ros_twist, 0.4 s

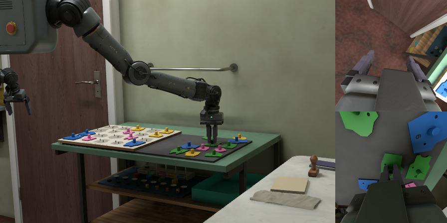R 430 -668 31, 0 0 -100, 5 -100 0, 14. L 437 331 130, 42 9 -91, 20 -98 0, 94. Base. Camera -1615 -1204 503, 93 34 -16, 34 -94 -3

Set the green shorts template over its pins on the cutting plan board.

right_twist: {linear: {x: -0.001, y: 0.002, z: 0.010}, angular: {x: 0.00, y: 0.00, z: 0.00}}
right_gripper: {position: 0.000}
left_twist: {linear: {x: 0.000, y: 0.000, z: 0.000}, angular: {x: 0.00, y: 0.00, z: 0.00}}
left_gripper: {position: 0.094}
cmd_vel: {linear: {x: 0.000, y: 0.000}, angular: {z: 0.000}}
